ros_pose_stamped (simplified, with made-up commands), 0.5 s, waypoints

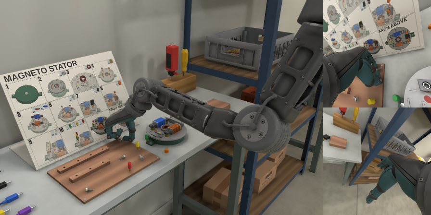R 384 -29 169, 0 0 -100, 100 1 0, 96, tips 15 -12 123, 21 106 124, 4 106 125, -13 107 122. L 384 668 9, -1 0 -100, -52 -85 0, 6, tips 17 -32 105, 18 -62 105, 6 -43 73, -10 -40 65. Base. Camera -501 780 529, 88 -25 -41, -27 -96 1
right_pose: {position: {x: 0.3843, y: -0.0293, z: 0.1690}, orientation: {x: -0.704, y: -0.710, z: 0.002, w: 0.001}}
right_gripper: {position: 0.0960}
right_thumb: {thumb_x: 0.0150, thumb_y: -0.0120, thumb_z: 0.1231}
right_index: {index_x: 0.0211, index_y: 0.1057, index_z: 0.1242}
right_middle: {middle_x: 0.0040, middle_y: 0.1063, middle_z: 0.1253}
right_ring: {ring_x: -0.0125, ring_y: 0.1067, ring_z: 0.1216}
left_pose: {position: {x: 0.3842, y: 0.6677, z: 0.0087}, orientation: {x: 0.963, y: -0.270, z: -0.003, w: 0.001}}
left_gripper: {position: 0.0059}
left_thumb: {thumb_x: 0.0175, thumb_y: -0.0315, thumb_z: 0.1046}
left_index: {index_x: 0.0182, index_y: -0.0616, index_z: 0.1054}
left_middle: {middle_x: 0.0064, middle_y: -0.0432, middle_z: 0.0729}
left_ring: {ring_x: -0.0100, ring_y: -0.0403, ring_z: 0.0647}
base: {forward: 0.0000, left: 0.0000, turn_left: 0.000}

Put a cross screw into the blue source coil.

right_pose: {position: {x: 0.3843, y: -0.0291, z: 0.1694}, orientation: {x: -0.707, y: -0.707, z: 0.000, w: 0.000}}
left_pose: {position: {x: 0.3842, y: 0.6677, z: 0.0037}, orientation: {x: 0.963, y: -0.270, z: -0.003, w: 0.000}}
left_gripper: {position: 0.0099}
left_thumb: {thumb_x: 0.0177, thumb_y: -0.0290, thumb_z: 0.1066}
left_index: {index_x: 0.0179, index_y: -0.0653, index_z: 0.1076}
left_middle: {middle_x: 0.0056, middle_y: -0.0433, middle_z: 0.0740}
left_ring: {ring_x: -0.0100, ring_y: -0.0403, ring_z: 0.0664}
base: {forward: 0.0004, left: -0.0005, turn_left: 0.000}
